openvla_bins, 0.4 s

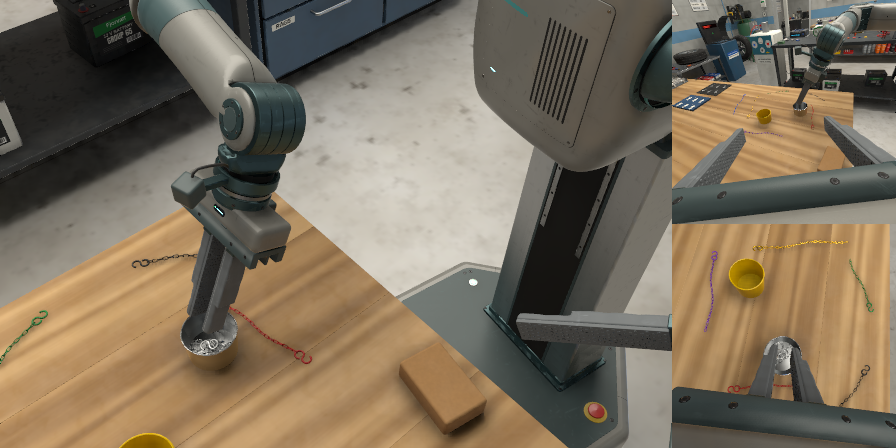R -154 106 833, -31 82 48, -67 -55 50, 21. L 143 137 563, -84 1 54, 39 -69 61, 128. Camera 761, 0 -68 -74

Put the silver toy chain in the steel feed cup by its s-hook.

145 82 101 128 128 128 120 128 128 128 128 128 128 255
